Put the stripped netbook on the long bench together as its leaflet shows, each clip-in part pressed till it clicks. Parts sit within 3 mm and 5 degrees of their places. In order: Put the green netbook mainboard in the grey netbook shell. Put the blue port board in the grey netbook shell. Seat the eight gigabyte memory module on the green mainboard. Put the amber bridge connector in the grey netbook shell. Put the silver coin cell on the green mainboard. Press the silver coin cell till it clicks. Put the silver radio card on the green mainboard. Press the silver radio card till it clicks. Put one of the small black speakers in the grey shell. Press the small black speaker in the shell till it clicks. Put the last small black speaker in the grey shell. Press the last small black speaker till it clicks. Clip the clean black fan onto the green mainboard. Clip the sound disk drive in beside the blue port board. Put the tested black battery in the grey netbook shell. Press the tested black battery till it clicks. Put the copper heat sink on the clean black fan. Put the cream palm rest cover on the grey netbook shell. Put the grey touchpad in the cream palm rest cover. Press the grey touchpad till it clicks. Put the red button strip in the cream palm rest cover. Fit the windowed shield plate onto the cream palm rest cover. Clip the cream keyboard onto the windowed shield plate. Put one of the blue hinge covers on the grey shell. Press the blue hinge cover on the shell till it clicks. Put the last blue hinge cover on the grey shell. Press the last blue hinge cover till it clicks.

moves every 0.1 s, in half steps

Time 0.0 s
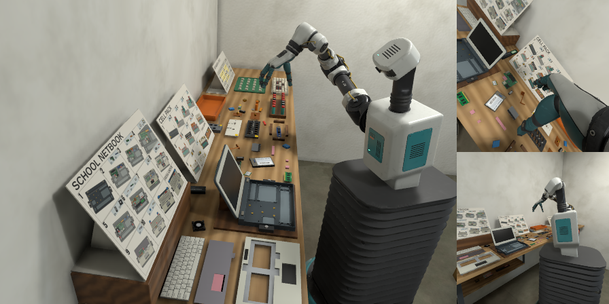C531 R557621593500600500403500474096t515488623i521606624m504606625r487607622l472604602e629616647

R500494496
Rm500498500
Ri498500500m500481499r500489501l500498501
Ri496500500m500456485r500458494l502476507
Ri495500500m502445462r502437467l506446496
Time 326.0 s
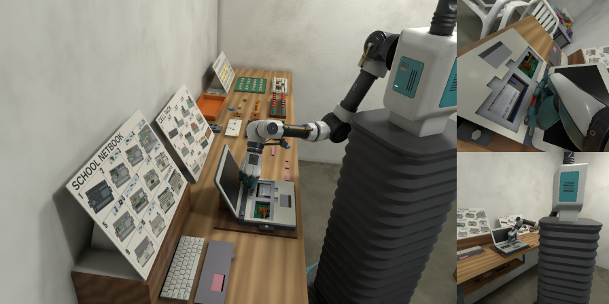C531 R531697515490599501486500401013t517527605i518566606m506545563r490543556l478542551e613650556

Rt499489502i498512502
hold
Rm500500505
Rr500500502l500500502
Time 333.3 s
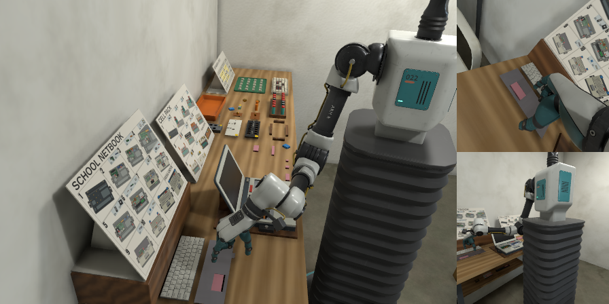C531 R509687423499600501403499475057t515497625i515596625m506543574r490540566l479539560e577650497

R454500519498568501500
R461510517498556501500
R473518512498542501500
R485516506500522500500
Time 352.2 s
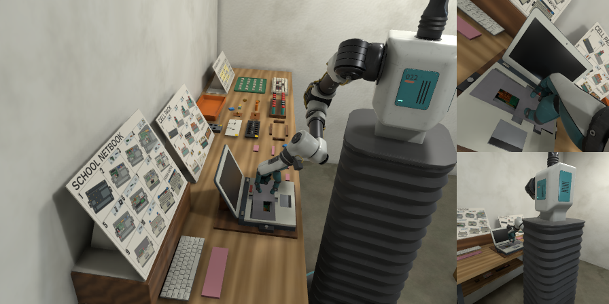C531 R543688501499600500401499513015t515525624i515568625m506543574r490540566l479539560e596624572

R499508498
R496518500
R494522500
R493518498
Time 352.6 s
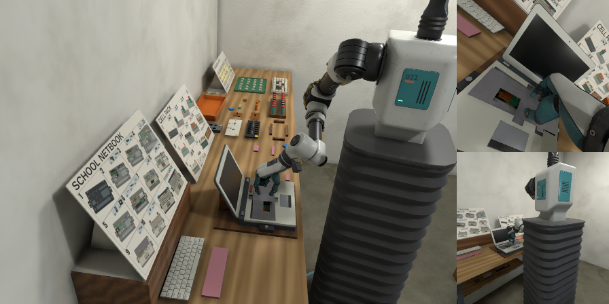C531 R542691502499600500401499514015t515525624i515568625m506543574r490540566l479539560e595625571

R497510497
hold
R501500497500502500500
R501498497
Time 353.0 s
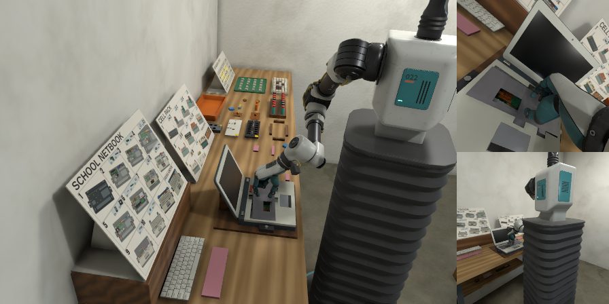C531 R541693502499600500401499514015t515525624i515568625m506543574r490540566l479539560e595625571

hold
R503498497
R503502497
R503504497
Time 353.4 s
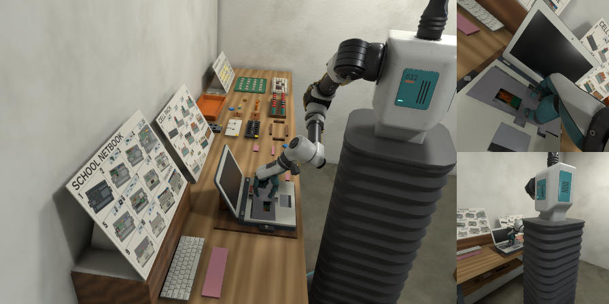C531 R541693502499600500401499514015t515525624i515568625m506543574r490540566l479539560e596626571

R501498497
hold
hold
hold
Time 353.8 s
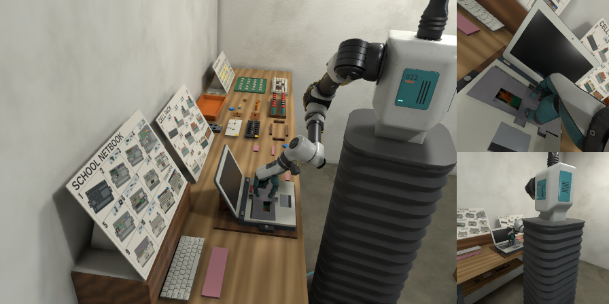C531 R541693502499600500401499514015t515525624i515568625m506543574r490540566l479539560e595626571

hold
Rt501500500
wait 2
R501500497
R504502499
R506502500
R507502497
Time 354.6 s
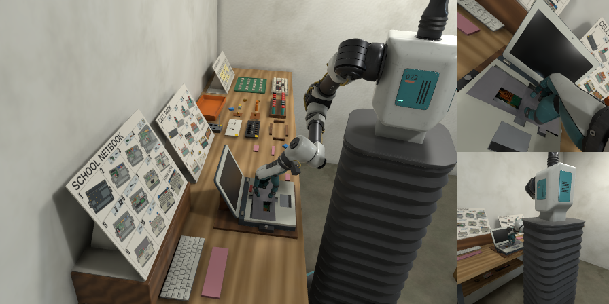C531 R542693502499600500401499514014t515527624i515568625m506543574r490540566l479539560e596626571

R508500493
R506496493
R505490496t500498501
R502478499
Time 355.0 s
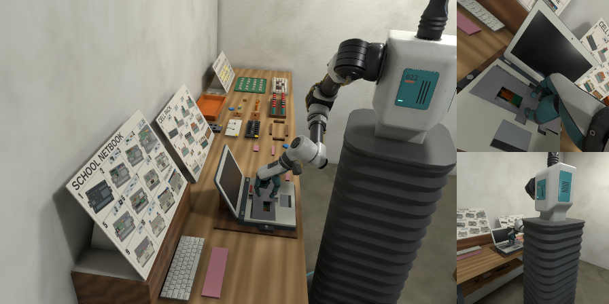C531 R543692501499600500401499514015t515525625i515568625m506543574r490540566l479539560e598626570

R502468499
R501472497
hold
hold
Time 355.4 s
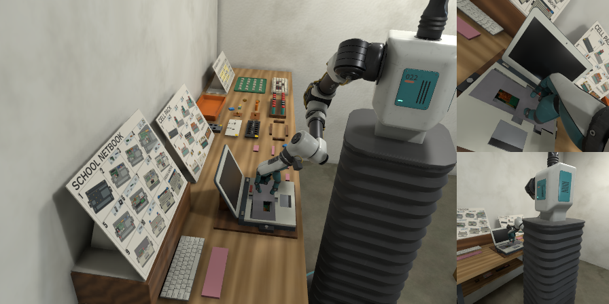C531 R543688501499600500401499514016t515525625i515568625m506543574r490540566l479539560e596625572

hold
R499508498500498500500
R496518500
R494522500
R495518498
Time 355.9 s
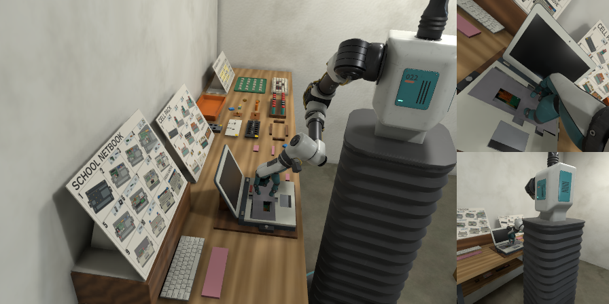C531 R542691502499600500401499513016t515525625i515568625m506543574r490540566l479539560e595625571

R497510497
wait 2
Rt500501499
hold
R501500497
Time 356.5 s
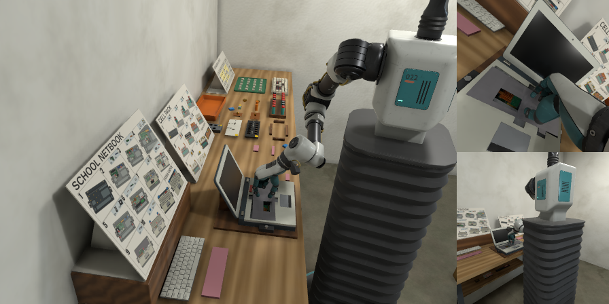C531 R541693502499600500401499513015t515526624i515568625m506543574r490540566l479539560e595625571

R503502497
R503504497
R501498497
Rt500499501
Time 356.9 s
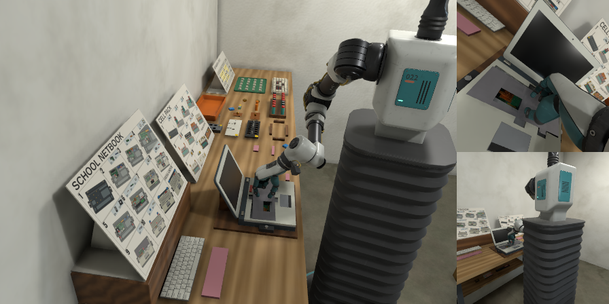C531 R541693502499600500401499513014t515526624i515568625m506543574r490540566l479539560e595626571

hold
hold
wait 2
Rt500499500
R504500499
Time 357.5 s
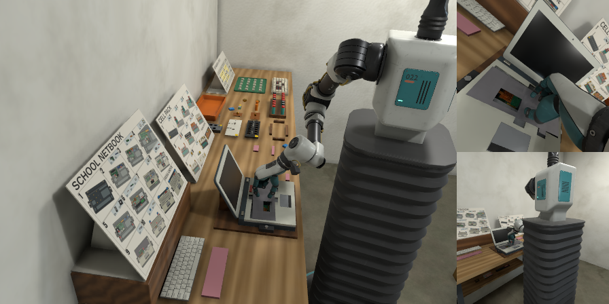C531 R541693502499600500401499513015t515526625i515568625m506543574r490540566l479539560e595625571

R506500500
R508500499
R509500497502500499500t500498500
R508498493t500497500
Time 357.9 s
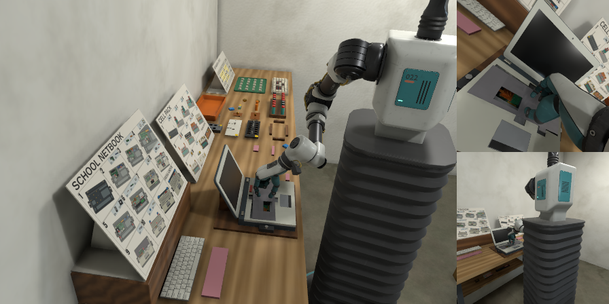C531 R542693502499600500401499513014t515526624i515568625m506543574r490540566l479539560e597626571

R504494494
R503486497
R501476497t500501500
R501468497t500501500
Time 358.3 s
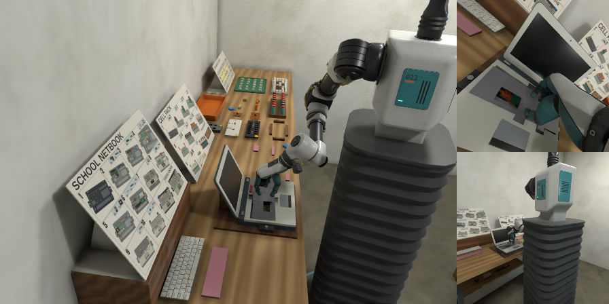C531 R543691501499600501401499513016t515524624i515568625m506543574r490540566l479539560e597626571

R501476497
hold
R501496497
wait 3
R501500497t500494500i500506500
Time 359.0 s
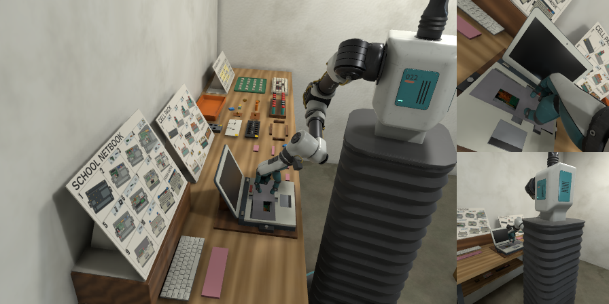C531 R543688501500600501401499513016t515525624i515568625m506543574r490540566l479539560e595624572

R499504496t500482500i500518500
R498506494500498500500t500473500i500527500
R496506495t500479500
R498506494
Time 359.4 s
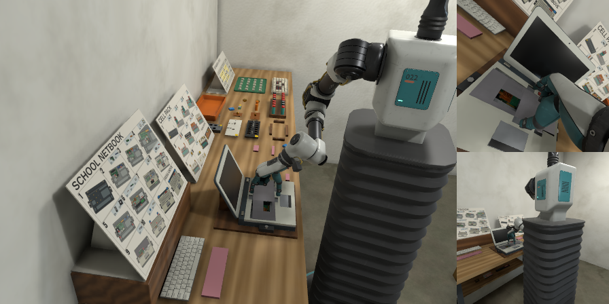C531 R542690501500600501401499513055t515499625i515595626m506543574r490540566l479539560e595625571

R498508494498498501500
R498508494
R499506496
R499502496
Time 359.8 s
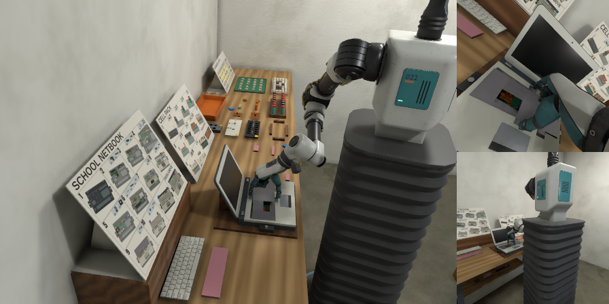C531 R541692501499600500401499512057t515497624i515596625m506543574r490540566l479539560e594625571

hold
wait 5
R499502498
R497508499
R499510496
